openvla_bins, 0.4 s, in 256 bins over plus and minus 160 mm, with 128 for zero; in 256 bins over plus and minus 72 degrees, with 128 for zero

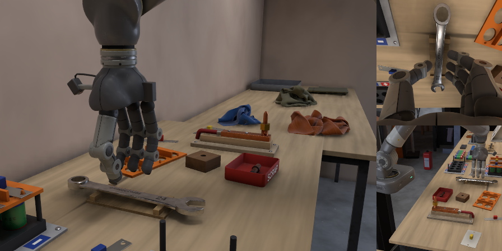R -115 71 616, 0 97 26, 39 -24 89, 34, tips 0 -29 176, 30 27 178, 0 28 178, -30 28 178. Camera 286, 1 -97 -23

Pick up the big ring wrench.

135 157 132 128 128 128 56 128 128 128 128 128 128 128 128 128 128 128 128
